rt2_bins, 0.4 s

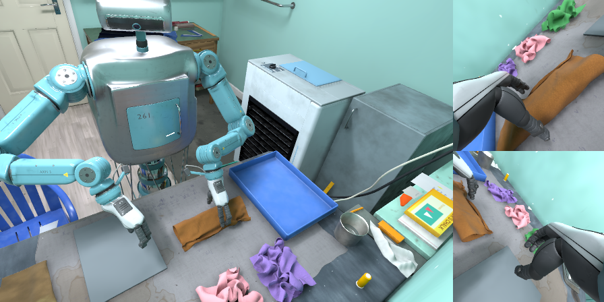R 488 -197 132, 8 3 -100, 94 34 9, 45, tips 15 17 124, 21 76 125, 4 77 125. L 470 85 39, 0 0 -100, -100 0 0, 95, tips 15 8 124, 21 -102 126, 4 -102 126. Base. Camera 945 -253 814, -62 46 -64, 53 84 9

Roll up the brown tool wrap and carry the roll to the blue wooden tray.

0 128 128 128 128 128 128 136 128 128 128 128 128 128 128 128 128 122 106 128 128 128 128 3 128 128 128 128 128 128 128 128 128 128 128 128
